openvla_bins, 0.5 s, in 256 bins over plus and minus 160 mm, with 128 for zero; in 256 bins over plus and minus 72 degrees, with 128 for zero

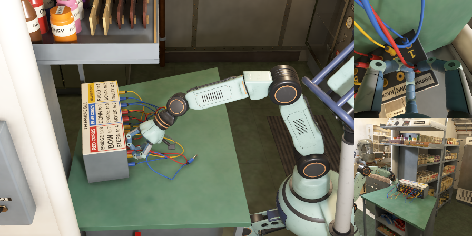R -160 123 1407, -67 67 32, -45 -2 -89, 6, tips 0 -8 131, 12 10 132, -9 -2 130. Base. Camera 1112, 2 -76 -65

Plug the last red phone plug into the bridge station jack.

139 125 128 128 128 128 35 128 119 132 138 133 134 119 137 134 128 128 128
